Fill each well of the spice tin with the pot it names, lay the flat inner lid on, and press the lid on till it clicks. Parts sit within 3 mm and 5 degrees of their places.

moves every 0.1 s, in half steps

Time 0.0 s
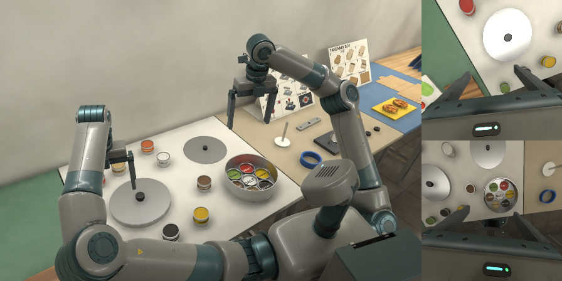C537 R542640464500600500595500531128e617612469 L433671411500600500595500530128e452627331

R504498498 L502498498
R504494498 L504494498
R502486498e496488500 L504484498e498488502
R502472498e496474500 L504470500e498472502
R504456498e496458500 L502454500e498458502
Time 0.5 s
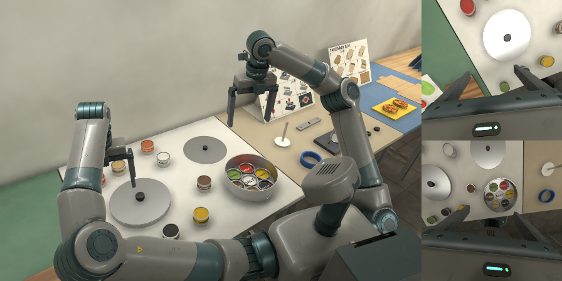C537 R542637464500600500595500531128e617610469 L433668411500600500595500530128e452625331

R504444498e494452497 L502442498e500448504
R504438500e494448495 L502438498e502446504
R502442498e494450497 L504442498e500448504
R502444498e494450498 L504444500e498448504
R502446498e496450500 L502446500e498448502
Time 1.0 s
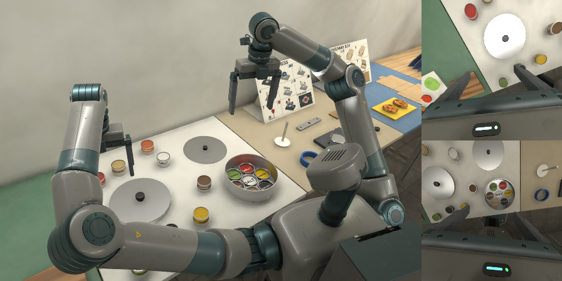C537 R542624464500600500595500531128e616599469 L433655411500600500595500530128e452613332

R504448500e496450500 L502446500e498448502
R504450500e498452500 L502448498e498452502
R504450498e496452500 L504448498e498452502
R504448498e496452500 L504448498e498452502
R504448498e496452500 L502448498e498450502
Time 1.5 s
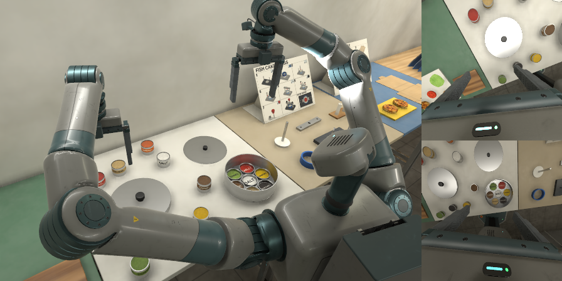C537 R542612464500600500595500531128e616587469 L433643411500600500595500530128e452602332

R504448498e496452500 L502448498e498452502
R504448498e496452500 L502448498e498452502
R504454498e498454502 L504452500e496454502
R502464498e500458506 L504464500e494460500
L504478500
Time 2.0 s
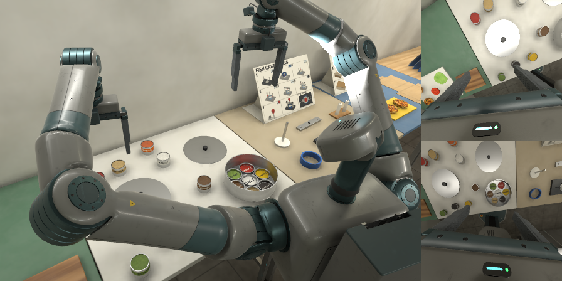C537 R542602464500600500595500531128e617576469 L433634411500600500595500530128e452591331

hold
R504498500
hold
L504496498
hold
hold
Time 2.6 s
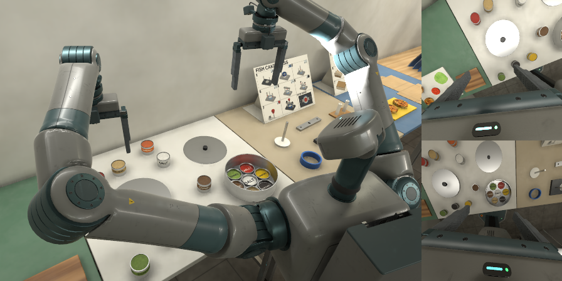C537 R542602464500600500595500531128e617575469 L433633411500600500595500530128e452590331

B500500507
B500500521
B500500538
B500500551
B500500560
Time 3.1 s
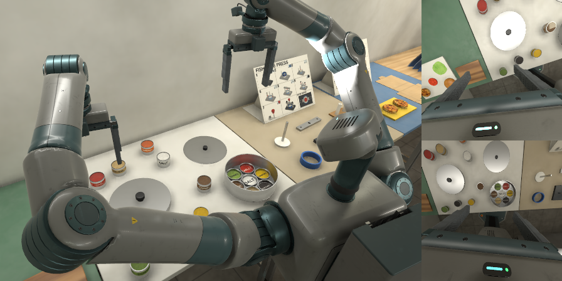C537 R532602458500600500591500540128e606575471 L429633394500600500592500540128e456590316

B500500565
B500500564
B500500557
B500500545
B500500531
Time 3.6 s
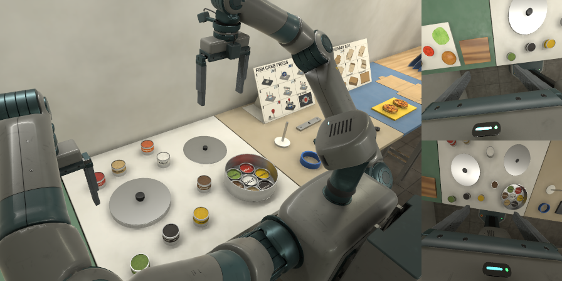C537 R514602442500600500580500559128e583575471 L427633357500600500581500559128e471590287

B500500514
hold
hold
B500500500
L504500496
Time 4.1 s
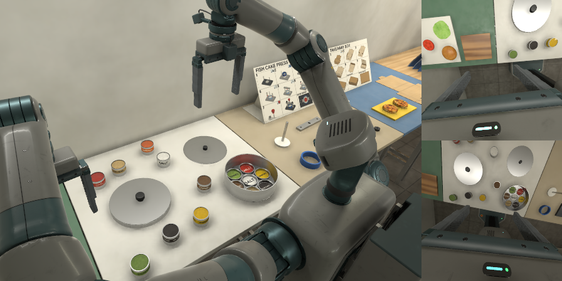C537 R512602440500600500579500561128e580575471 L428633353500600500579500561128e473590284

L503504492502498500500
L505508488
L505512484502498498500
L506518479502496498500
L508524477502496496500
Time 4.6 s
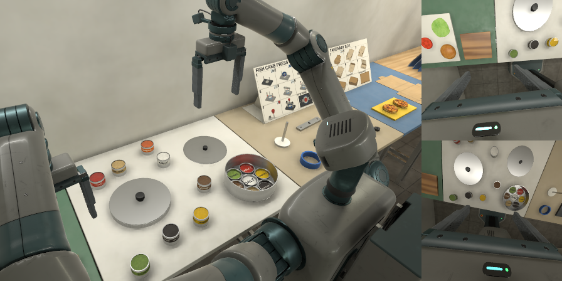C537 R512602440500600500579500561128e580575471 L428636350501600501578498562128e473593281

L510530473502494496500
L510534473502494496500
L512540473503494494500
L514544475503496494500
L516550477503498492500
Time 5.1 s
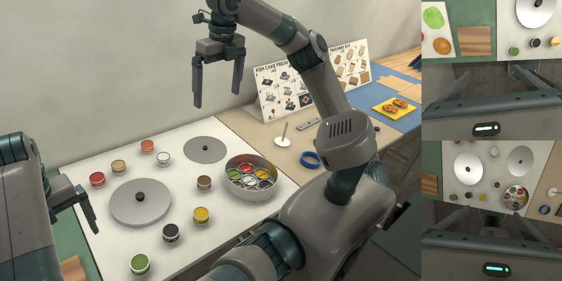C537 R512602440500600500579500561128e580575471 L430644344505600504575493566128e472602274

L518554480503498492500
L521558486503498492500e486562475
L523562492502500494500e482570477
L526564498502502494500e476576482
L527564506501502492500e475574488
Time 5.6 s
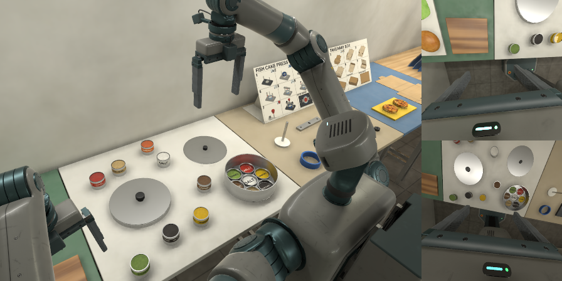C537 R512602440500600500579500561128e580575471 L434658341511599506574488566128e470616268

L529562512503504492500e473572494
L530560520503506494500e470574500
L532556527502510496500e466574507
L533554533502512496500e461572517
L535550537500512496500e461570519
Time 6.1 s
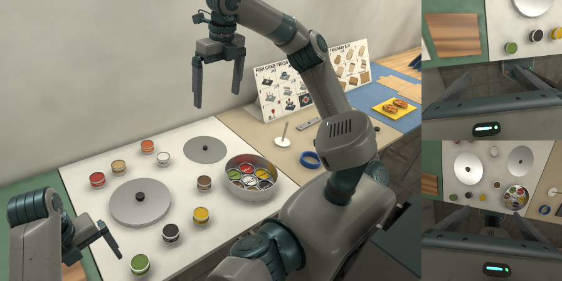C537 R512602440500600500579500561128e580575471 L440672346516598508577483561128e463633268

L535546541500512498500e460562527
L536540543500514500500e460556531
L536534545500516502500e461548535
L534528547500516504500e461542537
L534524547500516504500e461534543
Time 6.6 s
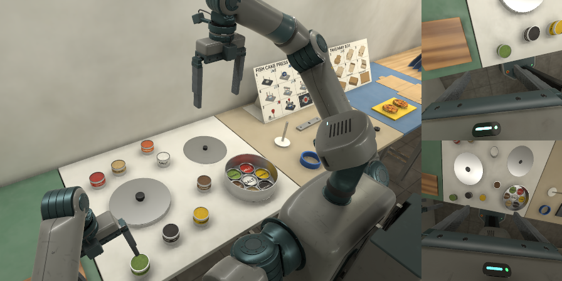C537 R512602440500600500579500561128e580575471 L447682356516598506583483553128e455645274

L532520546498516506500
L531514542499516508500
L531510538499516508500
L529508536499516508500
Re496502500 L525506532499514510500e473504542
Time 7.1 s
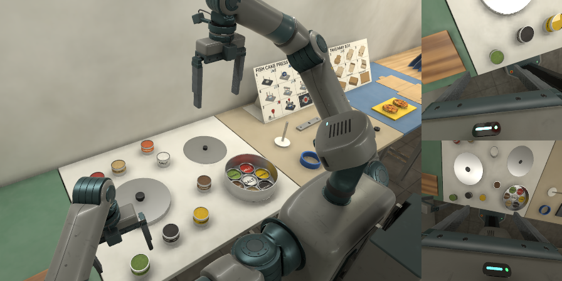C537 R512602440500600500579500561128e580575471 L454686365511599503590489542128e447649285

L523502530499512510500e479498538
L520500526499512510500e481492538
L520500522499512510500e483492536
L516498519499510508500e484496529
L513498515499508508500e488494525
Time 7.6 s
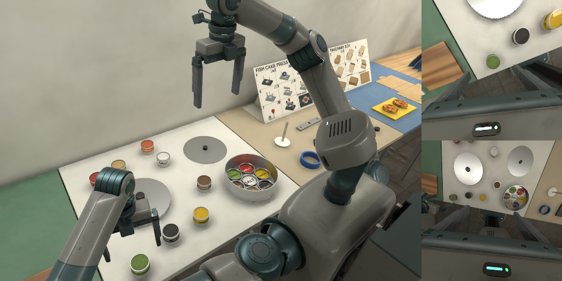C537 R512602440500600500579500561128e580575471 L457686371504600501594496534128e442649292

L511498511498506506500e490494521
L511496507e493496515
L508496505500502502500e497496510
L506498503500502502500
L504498502
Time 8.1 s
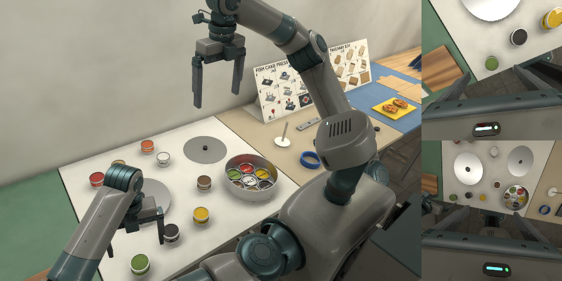C537 R512602440500600500579500561128e580575471 L459686373500600500595500531128e441648296

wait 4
L504496500
L506496500
hold
hold
hold
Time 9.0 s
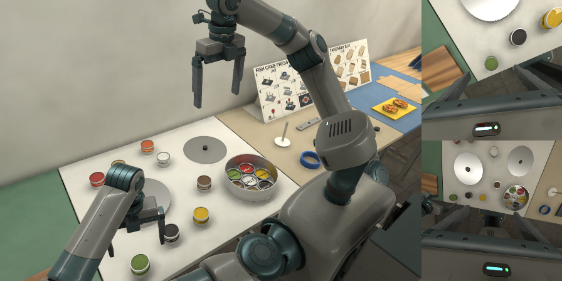C537 R512602440500600500579500561128e580575471 L459686373500600500595500531128e440647296

L502512500500494500460
L502530500500486500460
L502558498500480500464
L502580498500480500500
L504590498500482502500
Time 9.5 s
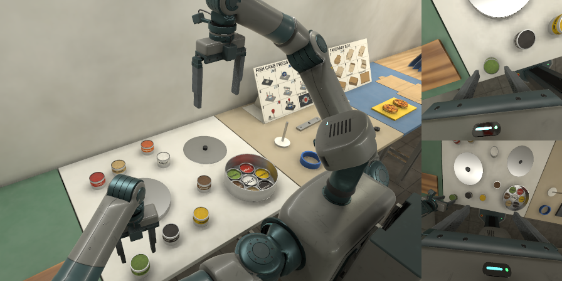C537 R512602440500600500579500561128e580575471 L459695373501600500592500540074e442649293

L504584500500484502500
L504566500
L502546500
L502524500
hold
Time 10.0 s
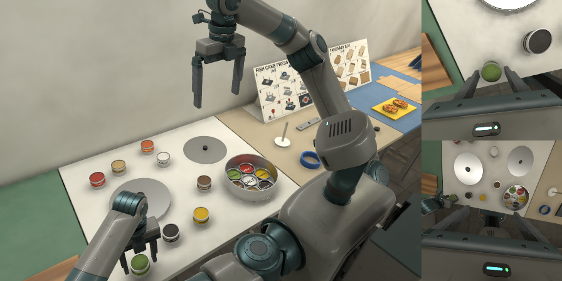C537 R512602440500600500579500561128e580575471 L459710373500600500589500546074e443652291

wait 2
L502498500500500500460
L502498500500500500460
L502498500500500500460
L502498500500500500490
R506498500 L502494500500500500490
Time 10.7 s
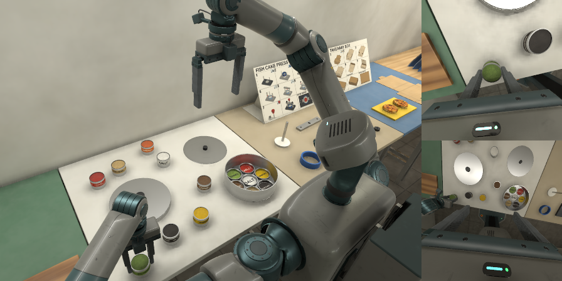C537 R512602440500600500579500561128e580575471 L459710373500600500589500546056e443652291

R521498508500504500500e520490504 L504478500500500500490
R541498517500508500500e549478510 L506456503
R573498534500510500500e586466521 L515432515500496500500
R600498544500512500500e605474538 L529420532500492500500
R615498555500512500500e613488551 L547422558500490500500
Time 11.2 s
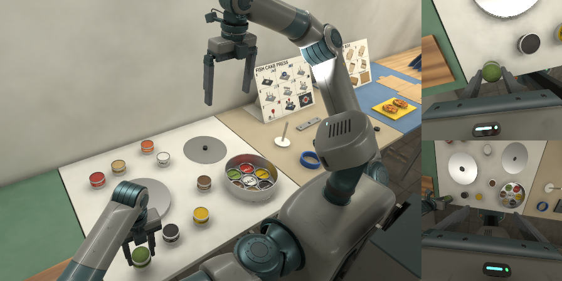C537 R522602445500600500582499557128e594570475 L461700375500600500588500548056e441650295

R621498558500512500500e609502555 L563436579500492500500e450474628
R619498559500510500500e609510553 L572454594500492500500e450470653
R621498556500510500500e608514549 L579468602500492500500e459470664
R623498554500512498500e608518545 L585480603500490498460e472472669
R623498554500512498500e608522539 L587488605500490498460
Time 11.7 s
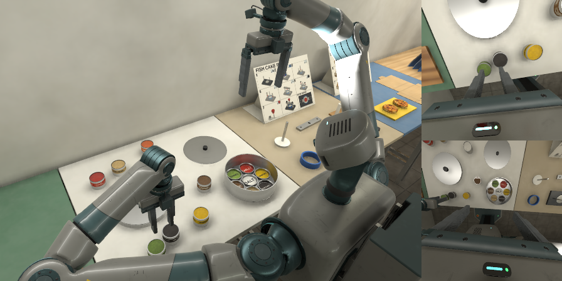C537 R548602458500600501587500549128e620572487 L476690396500600500584500554028e431644329

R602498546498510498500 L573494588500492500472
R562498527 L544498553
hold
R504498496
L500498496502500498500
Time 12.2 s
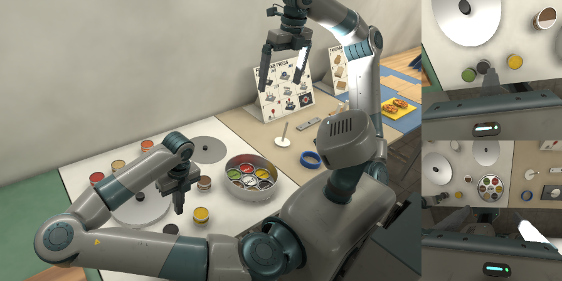C537 R561602464500600499589500546128e631574491 L485690407499600499582501557000e430641347

hold
hold
R521500506500504500500 L491506489498516498540
R539498509500508500500 L476514472496530498540
R568498517500510500500e563510507 L456526449494540497540
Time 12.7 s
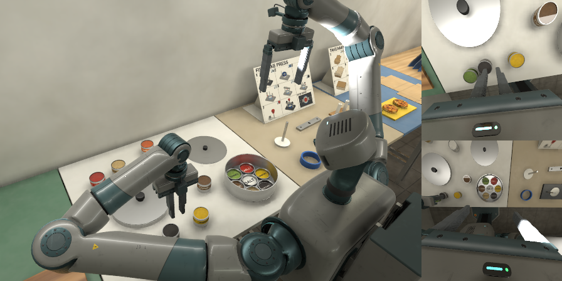C537 R564602465501600500590500544128e634575491 L483691406501600499586500551039e430643344

R590498525500510500500e592508499 L444534432494542497535
R609498531500510500500e615508487 L443540420492544499500
R615498533500510500500e624506472 L449538420492542501500
R611498533500510500500e619504464 L462530433492536501500
R599498530500510500500e607502459 L472522452494526500500
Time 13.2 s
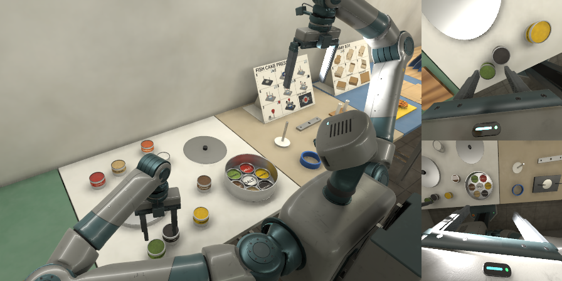C537 R586602472500600499593500536128e658576487 L472699390502600493598500521074e431650322

R576498524500510500500e581500463 L486512473496516500500
R553500516502510500500e554500470
R531500508e527500482 L500500496
Re509498491
R504498500
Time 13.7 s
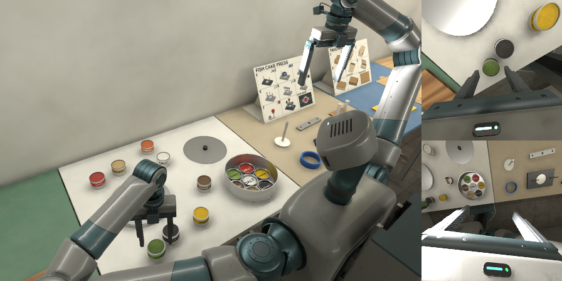C537 R597602476500600500595500531128e671577481 L470701386501600491599500514074e432651318

hold
hold
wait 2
R504498498
R506498498
hold
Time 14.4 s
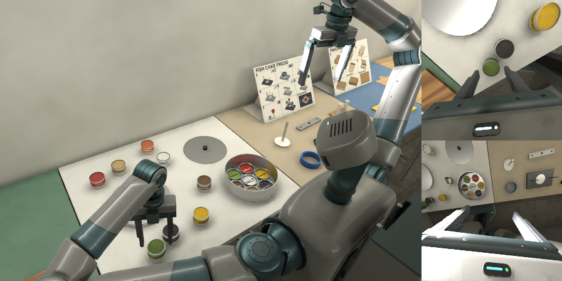C537 R597602475500600500595500531128e671576481 L470701386501600491599500514074e432651318

R504498498
hold
hold
L502518498
L500538498
L502548498
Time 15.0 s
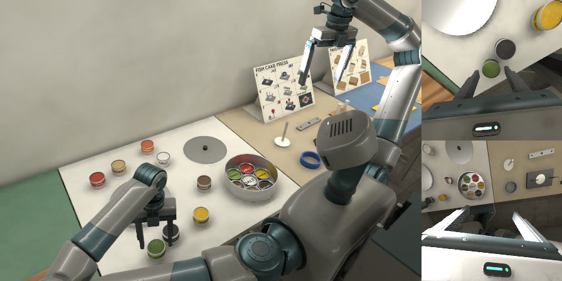C537 R597602475500600500595500531128e671576481 L470705386501600491599500514074e432652318

L502544498
L502530498
hold
hold
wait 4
L500498498
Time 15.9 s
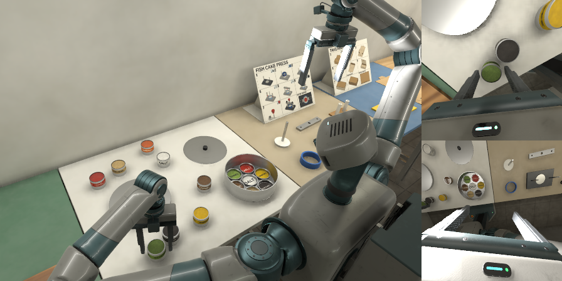C537 R597602475500600500595500531128e671576481 L470710386501600491599500514074e433655317

hold
hold
hold
L502498500500500500460
L502498500500500500460
L502498500500500500460
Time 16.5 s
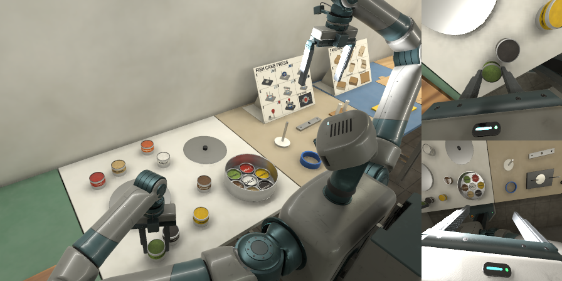C537 R597602475500600500595500531128e671576481 L469710386501600491599500514056e433655316

L502498500500500500490
L502494500500500500490
L502478498500500500490
L502454500
L506422505500492500500
L513396513500484500500
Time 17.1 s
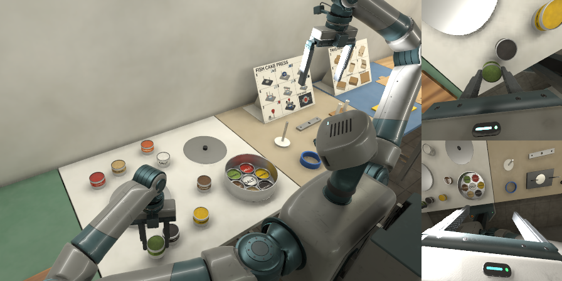C537 R597602475500600500595500531128e671576481 L469703386501600491599500515056e432652318

L527392532500480500500
L542406551500478500500e489438587
L560438573500478500500e491434611
L572466592500478500500e497442633
L581486602500478500500e502458646
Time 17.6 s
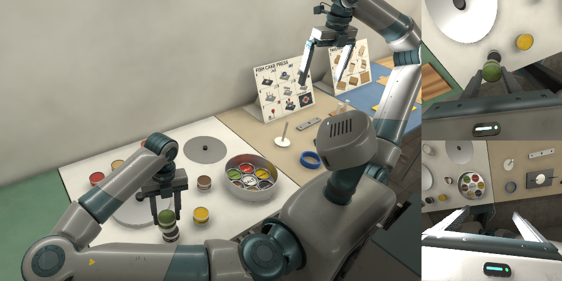C537 R597602475500600500595500531128e671576481 L479685399502600491595500531056e430640338

L583494606500478500500
L585498605502478500500
L585500607502478498500
L585500607502478498500
L583498608502478500500
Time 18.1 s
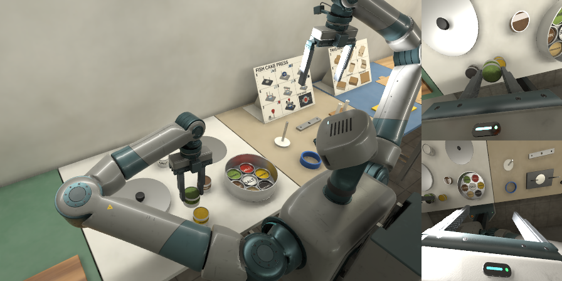C537 R597602476500600500595500531128e671576481 L495685421504600491589501546056e435633372

L583498608502478500500
L583498608502478500500
L585500607504478500500
L583500608504478500500
L583500608504478500500e570488601
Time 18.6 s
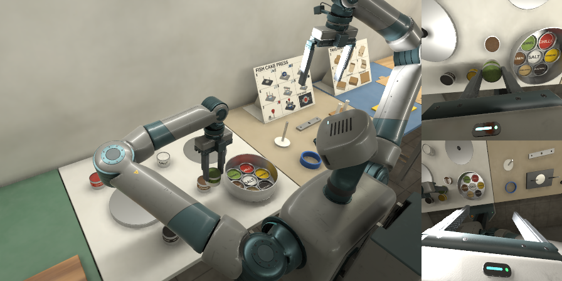C537 R598602476500600500595500531128e671576481 L516685448505600492579501562056e448629400

L581498608502478498500e576488596
L581500608502478500500e582492594
L579506604502478500500e581498586
L570524593504478500500e572512574
L556544574504480500500e557522558
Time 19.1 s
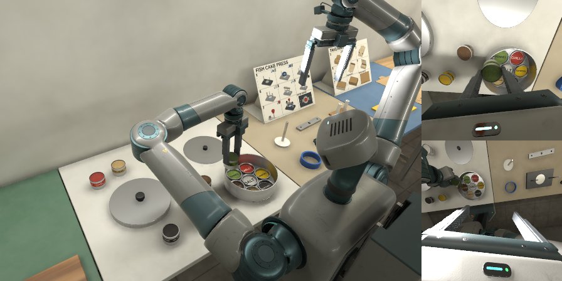C537 R598602476500600500595500531128e671576481 L534687472506600492567502574056e466628421

L536570547504480500500
L518584525504482498500
L505578508
L498560500
L498532498
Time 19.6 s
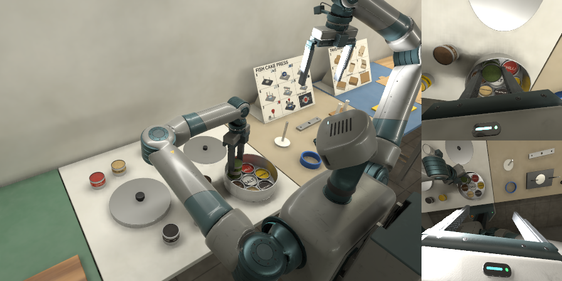C537 R598602476500600500595500531128e671576481 L539703478507600495558500581056e470637426

L500512498
hold
hold
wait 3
L498498496
hold
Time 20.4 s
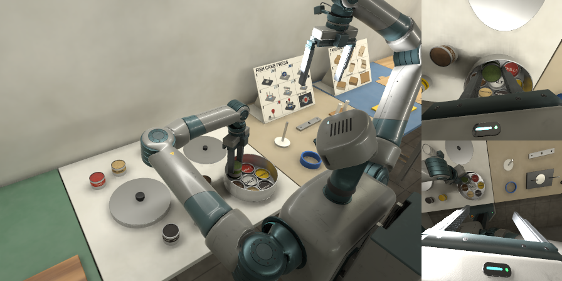C537 R598602476500600500595500531128e671576481 L538704478507600495558500581056e469638426

hold
hold
hold
L500500496
L500504496
L500508496
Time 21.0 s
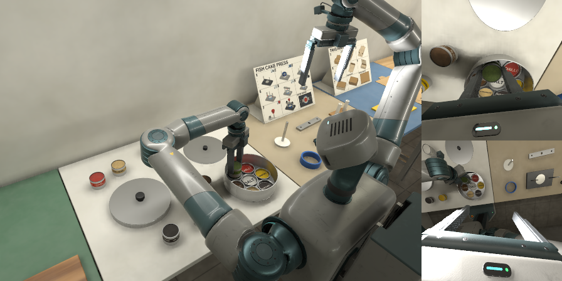C537 R598602476500600500595500531128e671576481 L538705478507600495558500581056e469638426

L500510496
L500512496
L500512498
L500512498
L500508498
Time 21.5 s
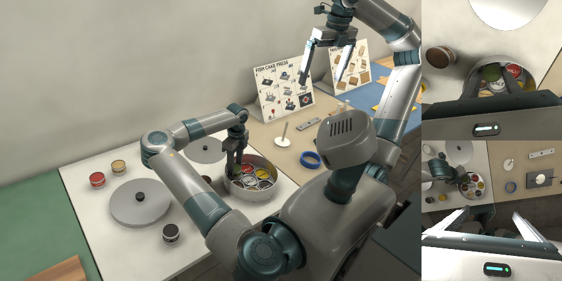C537 R598602476500600500595500531128e671576481 L538708478507600495558500581056e469640426

hold
hold
L500500496500500500515
L500500496500500500507
hold
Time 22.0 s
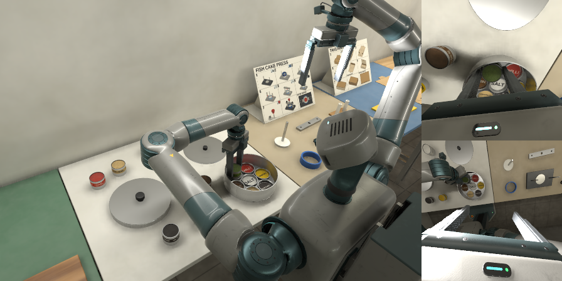C537 R598602476500600500595500531128e671576481 L538709478507600495558500581063e469641426

hold
L500494498
L500476498
L498454498
L494430497500504500500
L482422495500510502500
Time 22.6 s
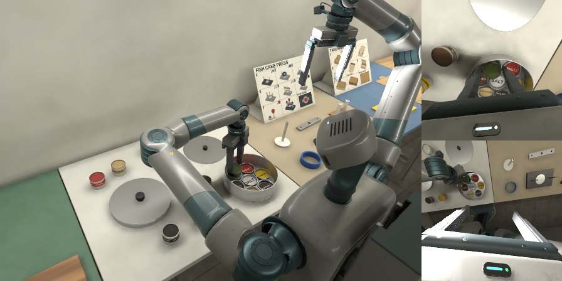C537 R598602476500600500595500531128e671576481 L538702478507600495559500581063e469637426

L457438491500518502500e482464477
L429464488502522502500
L398486484502524502500
L378496482502524502500
L368498481500524502500
